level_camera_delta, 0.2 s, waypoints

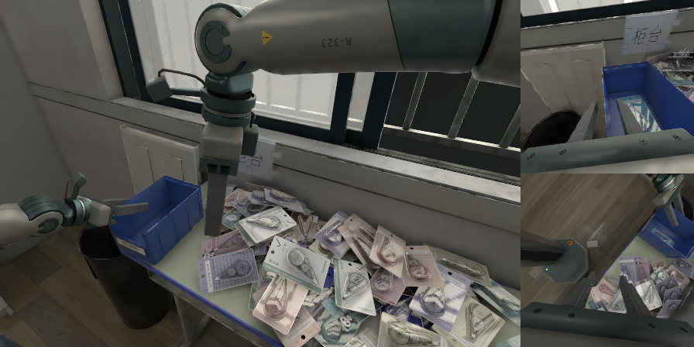R -73 291 340, -17 99 -1, -3 0 100, 57. L -373 516 644, 40 50 77, 90 -3 -44, 45. Camera 610, 0 53 85, 100 0 0

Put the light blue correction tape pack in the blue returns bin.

R500500500 L498497496
